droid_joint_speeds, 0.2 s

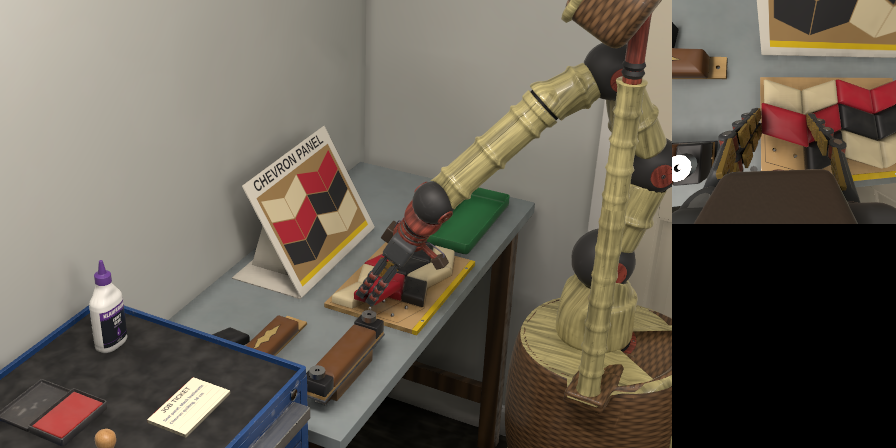R joints -40 -19 36 116 -42 34 68, 445 212 73, 49 -8 -87, 5 -99 12, 73. Torso joints 26. Camera -486 1854 1268, 47 -74 -49, -85 -53 0

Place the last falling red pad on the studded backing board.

[-0.01, 0.01, 0.04, -0.01, -0.04, -0.02, 0.05, 0.53, 0.000]
